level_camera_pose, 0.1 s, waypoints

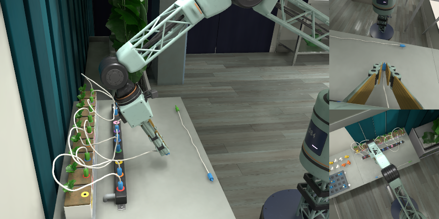R 17 680 933, 47 88 8, 20 -2 -98, 13. Base. Camera 1583, 2 49 87, 100 -4 0
R504670483547588508520498402013 B500500500

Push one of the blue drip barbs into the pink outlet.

R489661515493600496549501413000
